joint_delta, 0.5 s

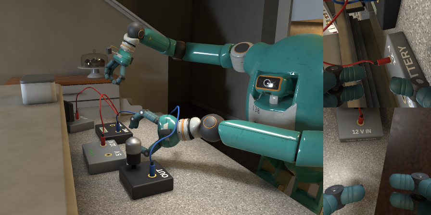R joints 65 83 -34 93 -107 87 -77, 553 -468 1078, 43 -18 -88, 13 -96 25, 26, tips 0 -22 130, 12 21 131, -12 21 130. L joints 63 34 -55 89 -161 19 -151, 625 -71 986, 66 -72 -18, 6 29 -95, 26, tips 0 22 130, 12 -21 131, -12 -22 131. Torso joints 475. Base. Camera 902 615 1250, -47 -85 -24, -88 48 0

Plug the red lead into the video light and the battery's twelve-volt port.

Rt500499500i500500500m500500500 L421521560619526578572500t500500500i500500500m500500500 B500500500
